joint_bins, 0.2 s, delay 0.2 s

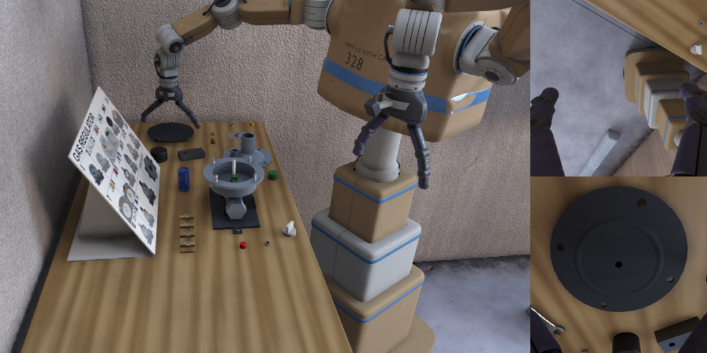R joints 86 61 -125 50 -56 22 -46, 342 -633 38, 0 0 -100, -67 74 0, 126, tips 0 -97 129, 0 97 132. L joints 137 31 -127 99 -75 36 -120, 398 293 321, 0 0 -100, 0 -100 0, 126, tips 0 75 146, 0 -74 147. Torso joints 549. Base. Camera 1065 726 714, -57 -66 -49, -78 63 5

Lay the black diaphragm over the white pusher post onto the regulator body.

129 129 129 131 127 126 129 255 128 128 128 128 128 128 128 128 128 128 128 128 128 255 128 128 128 128 128 128 128 128 128 128
